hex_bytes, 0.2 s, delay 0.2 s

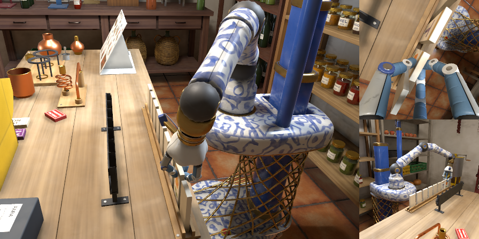R 26 472 583, -9 94 34, 98 2 22, 8, tips 0 -14 147, 8 8 145, -7 8 144. Base. Camera 577, 2 48 88, 100 -5 0

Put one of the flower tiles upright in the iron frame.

8617DC6EC7FA80581CFFF8008008007FF7F27FF7FF7F3800800800800
